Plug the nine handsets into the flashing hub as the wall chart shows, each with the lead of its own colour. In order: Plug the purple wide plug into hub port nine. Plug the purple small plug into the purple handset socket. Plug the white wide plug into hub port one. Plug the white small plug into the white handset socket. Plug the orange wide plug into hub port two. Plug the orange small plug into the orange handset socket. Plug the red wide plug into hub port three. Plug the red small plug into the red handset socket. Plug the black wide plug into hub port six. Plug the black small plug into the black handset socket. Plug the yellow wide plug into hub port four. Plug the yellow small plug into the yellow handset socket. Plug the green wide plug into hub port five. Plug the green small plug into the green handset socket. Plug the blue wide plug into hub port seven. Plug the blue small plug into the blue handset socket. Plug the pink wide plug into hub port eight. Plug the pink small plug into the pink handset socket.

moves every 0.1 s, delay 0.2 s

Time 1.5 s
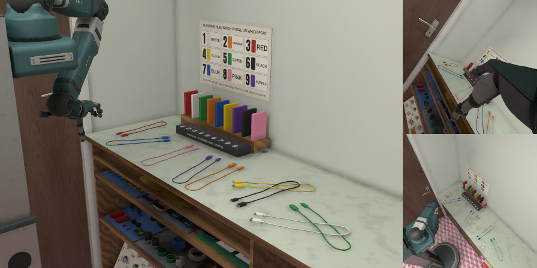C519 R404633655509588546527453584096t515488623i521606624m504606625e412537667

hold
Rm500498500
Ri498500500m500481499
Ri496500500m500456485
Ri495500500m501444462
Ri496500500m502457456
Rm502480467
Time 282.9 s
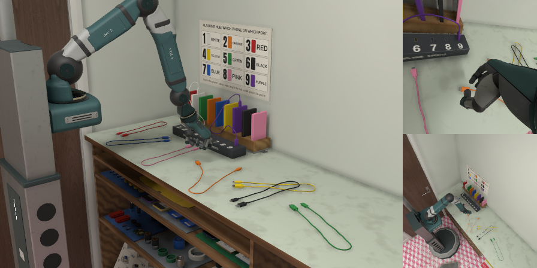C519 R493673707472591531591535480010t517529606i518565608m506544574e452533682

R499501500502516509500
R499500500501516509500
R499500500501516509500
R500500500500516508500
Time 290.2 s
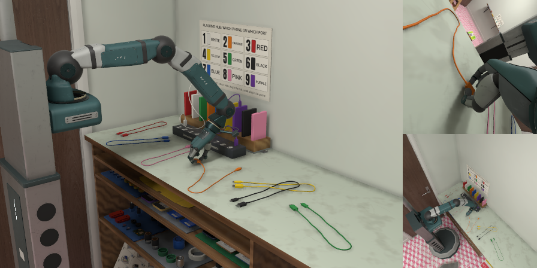C519 R494686704481597516425497433005t518532606i518560608m506544567e465574692

R507470494512491497500t500505498
R507478494513489496500t500506498i501494498m500501498
R506483495513488496500t500505498i500495498
R505486495512487495500t501504498i501496498
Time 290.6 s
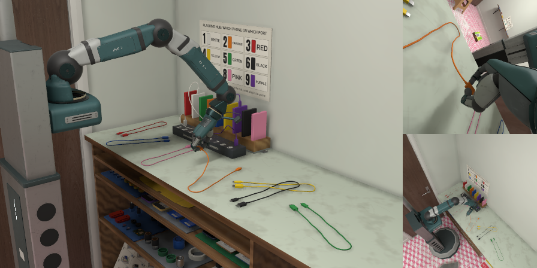C519 R497672702483595527432509427004t518532606i518560608m506544564e463559688

R505487495512487495500
R505488495511487494500i501496498
R505489496511486494500
R505489496510486494500
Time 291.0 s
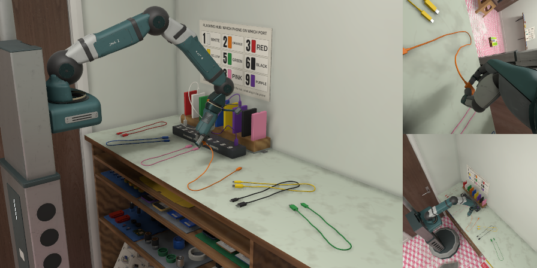C519 R500666700483590541448527419005t518533606i519560608m506545563e461549683

R505488496509486493500
R505488495509486493500
R505488495508485493500
R505489496508485492500
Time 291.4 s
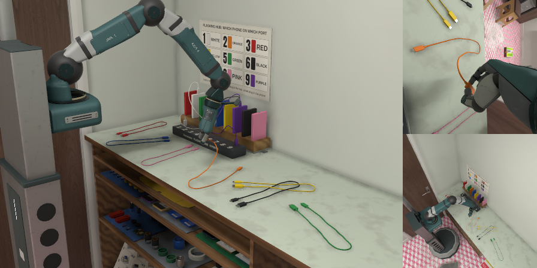C519 R502661699482584551469544416005t518533606i518560608m506545563e458540679

R505489496507485492500
R506489495506484492500
R506489495506484492500
R505489496505484492500
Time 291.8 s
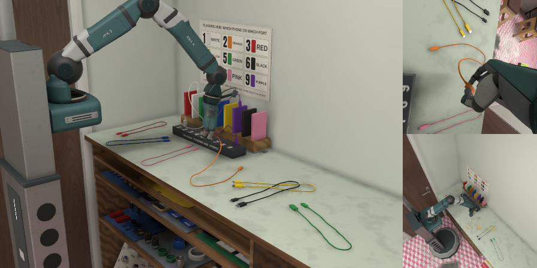C519 R504655697478580556498557418005t518533606i518560608m506545563e454532675

R505488496504484492500
R505489495503485491500
R506489495503485491500
R506488496502484491500
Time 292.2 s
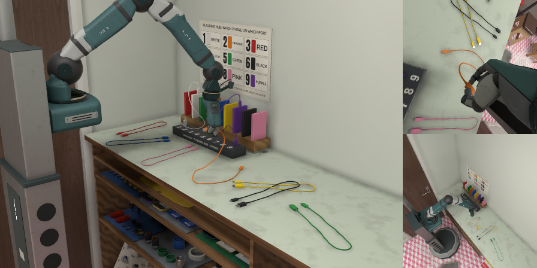C519 R506651695475579555521561423005t518533606i518560608m506545563e451528673

R505489496502483491500
R505489496501484491500
R506489496500484491500
R506489496500484491500
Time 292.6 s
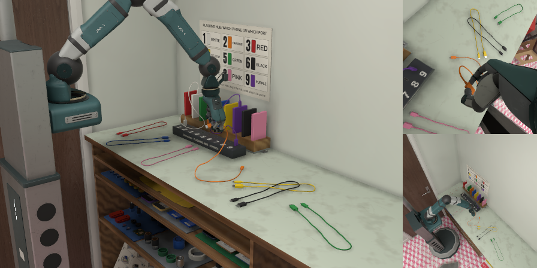C519 R508647693472581552547558434005t518533606i518560608m506545563e447524670

R505489495499484491500
R505488496499484491500
R506487496498485490500
R506486496498485490500
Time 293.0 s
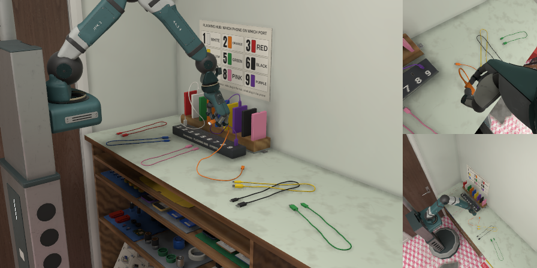C519 R511641690472586543571549449005t518533606i518560608m506545563e443519668

R506484495497484491500
R507480495496484491500
R508473494496485490500
R509464493495486490500
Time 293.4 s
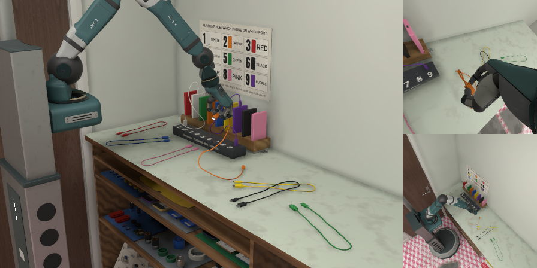C519 R514634688476591533587535466005t518533606i518560608m506545563e438515666

R510456492495488491500
R511450492496490493500
R510447492496492494500
R510446492496493494500
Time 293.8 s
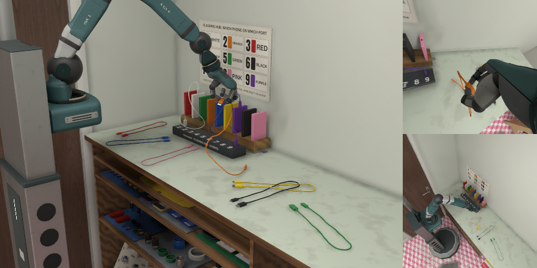C519 R518619685482596524595523480005t518533606i518560608m506545563e431510664

R511446492496493495500
R511446492496493495500
R511447492495493494500
R511447492495493494500
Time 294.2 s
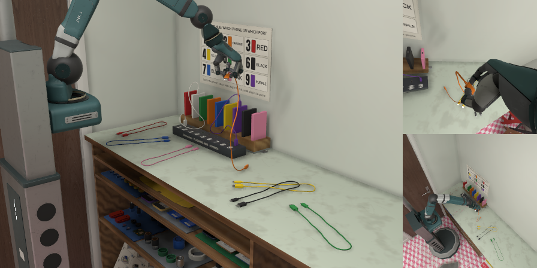C519 R524593681489598515599512491005t518533606i518560608m506545563e419504661

R510446492495493495500
R510447491495493495500
R510450492495494495500
R509454493495494495500
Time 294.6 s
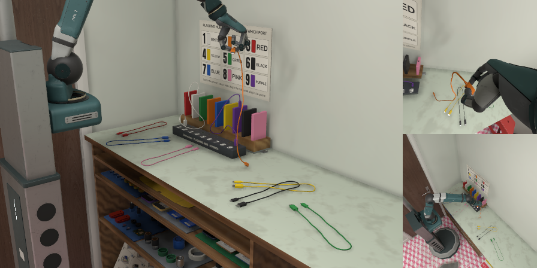C519 R528573677496600508600504500005t518533606i518560608m506545563e415502660

R508462494496495496500
R507470495497497497500
R504480497498498498500
R502491499
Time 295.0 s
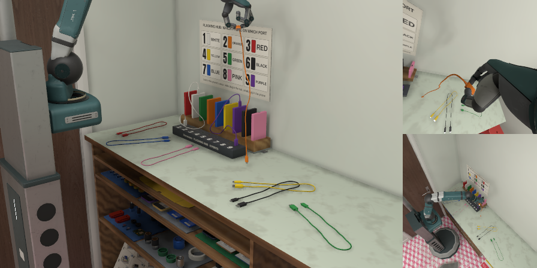C519 R532553674502600501600498508005t518533606i518560608m506545563e414502659

hold
hold
hold
hold
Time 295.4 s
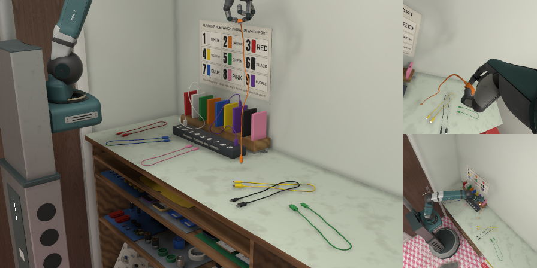C519 R532551674503600500600497509005t518533606i518560608m506545563e414502659

hold
hold
hold
hold
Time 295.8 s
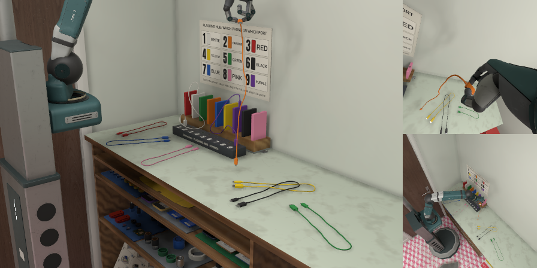C519 R532551674503600500600497509005t518533606i518560608m506545563e414502659

hold
hold
hold
hold
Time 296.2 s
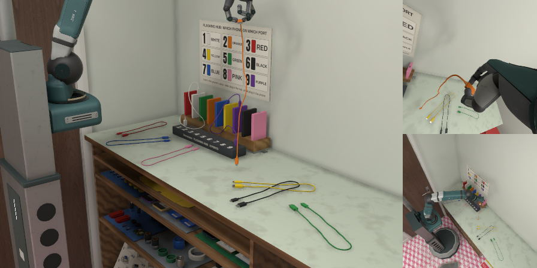C519 R532551674503600500600497509005t518533606i518560608m506545563e414502659

hold
hold
hold
hold
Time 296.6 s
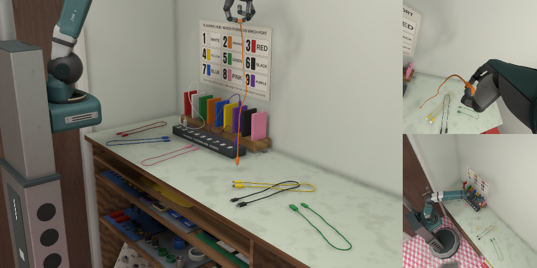C519 R532551674503600500600497509005t518533606i518560608m506545563e414502659

hold
hold
hold
hold
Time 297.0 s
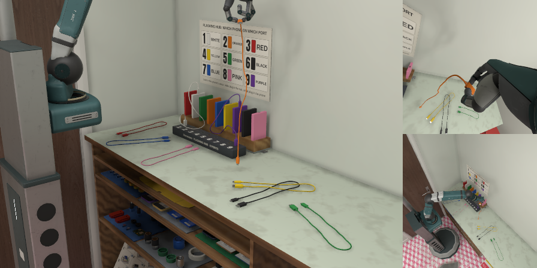C519 R532551674503600500600497509005t518533606i518560608m506545563e414502659

hold
hold
hold
hold
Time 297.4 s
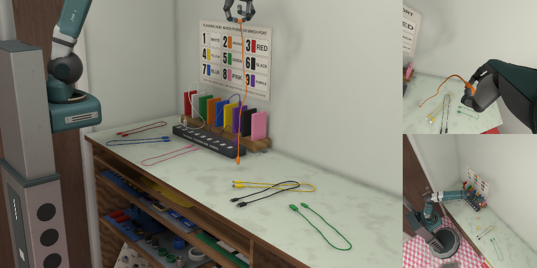C519 R532551674503600500600497509005t518533606i518560608m506545563e414502659

hold
hold
hold
hold
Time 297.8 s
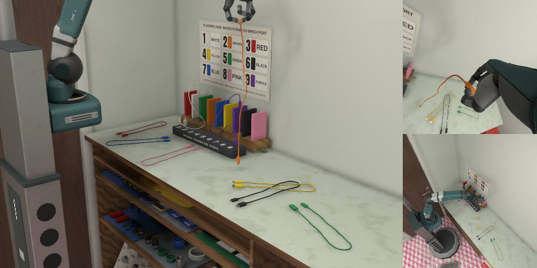C519 R532551674503600500600497509005t518533606i518560608m506545563e414502659

hold
hold
hold
R501500499495494498500
R503499499491488497500
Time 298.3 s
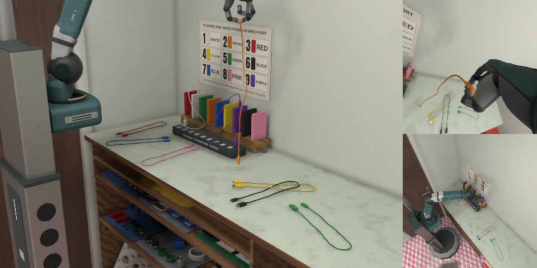C519 R532551674503600500600497509005t518533606i518560608m506545563e414502659

R504499500489486496500
R504500500489486496500
R503500500489486497500
R502501502489486497500
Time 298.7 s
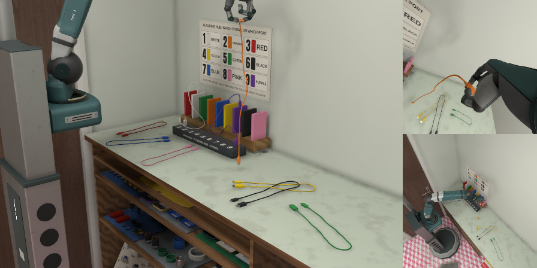C519 R534550673508599490597495523005t518533606i518560608m506545563e414502659

R499507507490486497500
R494514513491487497500
R488519520495490498500
R483522526500494500500
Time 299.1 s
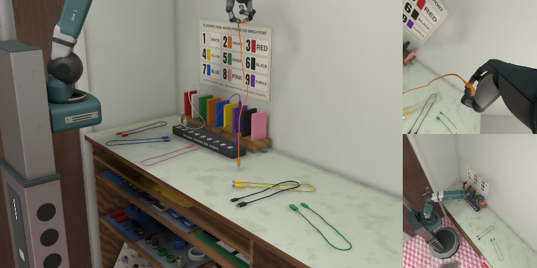C519 R535552673516596477590496544005t518533606i518560608m506545563e414502660

R479520533503496501500
R477517537504497502500t501505498i501495498
R475515540505497503500t501506497i501494497
R474514541505498503500t501507497i501493497
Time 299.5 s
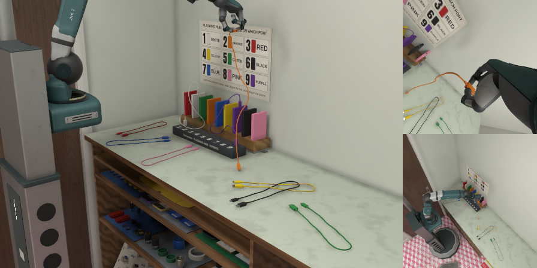C519 R528560684520595476584496553005t518533606i518560608m506545563e409501661

R474513542506498503500t501508496i501492496
R474513542505497504500t501509496i501491496
R474513542505497504500t501510495i501490495
R474513542505497504500
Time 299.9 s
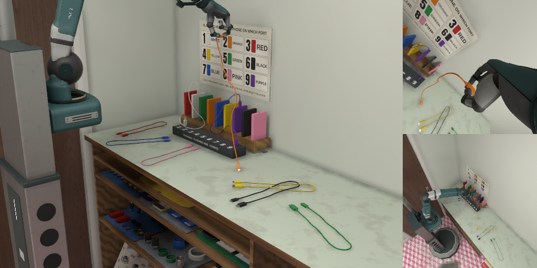C519 R517567700517597484583495556005t518533606i518560608m506545563e404500662

R474516542505497504500
R474519542505497504500
R475525540505497504500
R477531537504497504500
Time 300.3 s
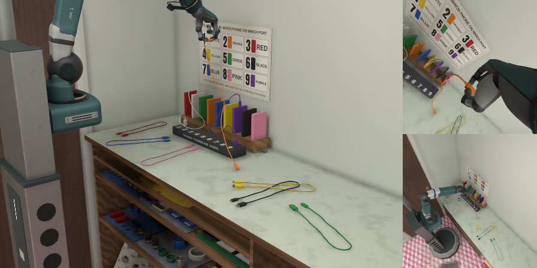C519 R505574720511599492580496560005t517533607i518559608m506545563e403499665

R478536535504497503500
R480540533504498503500
R483543529503498502500
R487546525503498502500
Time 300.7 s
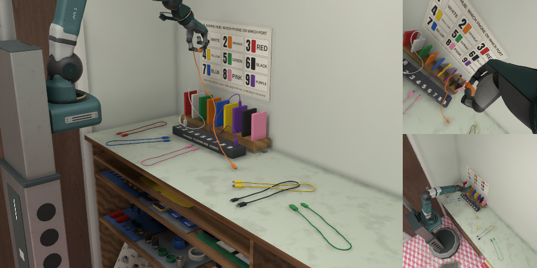C519 R495588735507600498577496563005t517533607i518559608m506545563e406501670

R499547514502499500500
R513547502500500499500
R524543490498501498500
R531538482498502497500
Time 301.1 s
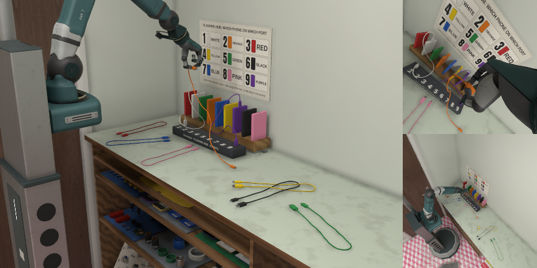C519 R492605743505600500576496564005t517533607i518559608m506545563e413504676

R534535478497502496500
R535534476497501496500
R536534476497501496500
R536535475496501496500
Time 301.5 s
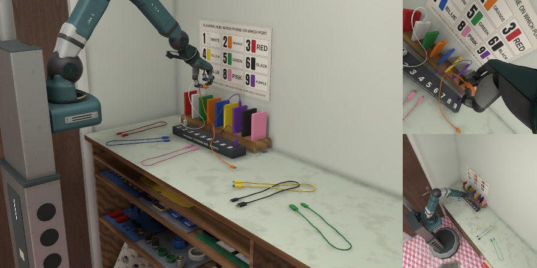C519 R506624735509600496578496563005t517533607i518559608m506545563e429513682

R536535475496501496500
R536534476496501496500
R536534476496501496500
R534536476496500496500
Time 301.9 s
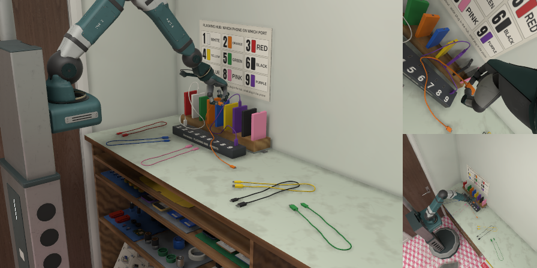C519 R519638727513599491578495562005t517533607i518559608m506545563e440521684

R529541480497500497500
R522545485498500498500
R513545490499500498500
R505542495
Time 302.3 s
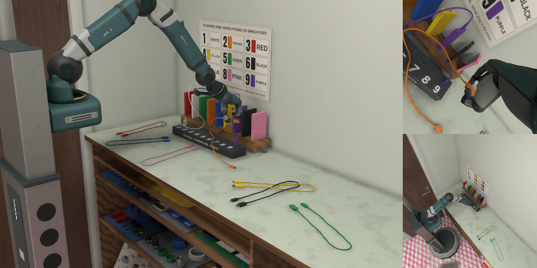C519 R533654718517597485579495562005t517533607i518559608m506545563e452535684

R502535498500500499500
R501528499t501509496i501492496
R500516499t501505497i501495497
Rt501504498i501496498
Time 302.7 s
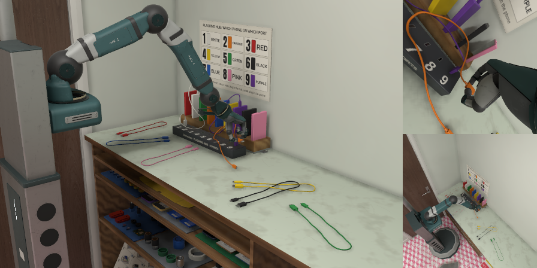C519 R537673716518597484579495561005t518533607i518559608m506545563e461551685

hold
hold
hold
hold
